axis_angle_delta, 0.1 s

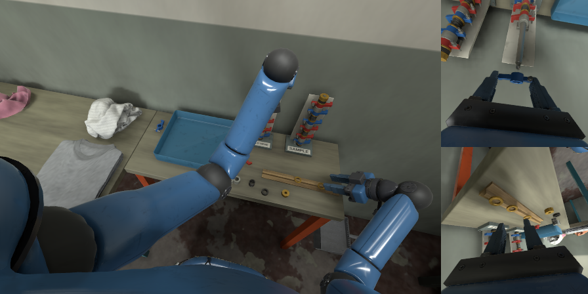R 506 -292 73, 36 61 -70, -86 51 0, 39. L 690 -26 319, 70 -4 -71, 6 100 0, 67. Base. Camera 101 17 756, 56 13 -82, 23 -97 0

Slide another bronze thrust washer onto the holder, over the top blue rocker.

right position: 0.4 0.5 -0.9
left position: 0.0 0.1 -0.8; rotation: 0.08 0.53 -0.84 0.2; gripper: 5.9
base: 0.0 0.0 0.0
